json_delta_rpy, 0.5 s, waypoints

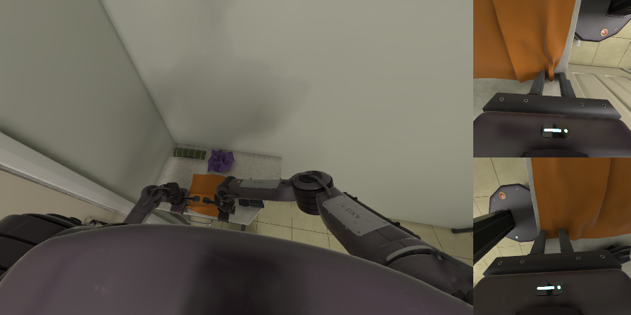R 304 95 814, 0 3 -100, 100 0 0, 26. L 306 303 814, 0 -1 -100, -100 1 0, 29. Base. Head 9 57. Camera 123 13 1637, 53 8 -84, 15 -99 0

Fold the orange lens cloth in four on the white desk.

{"right": {"position": {"x": -10.1, "y": -0.6, "z": -0.7}, "rotation": {"roll": 0.2, "pitch": -0.4, "yaw": -0.1}, "grip": 0.31}, "left": {"position": {"x": -8.8, "y": 0.0, "z": -0.8}, "rotation": {"roll": -0.1, "pitch": -0.3, "yaw": -0.1}, "grip": 0.33}, "base": {"forward": -0.1, "left": -0.4, "turn_left": 0.0}}
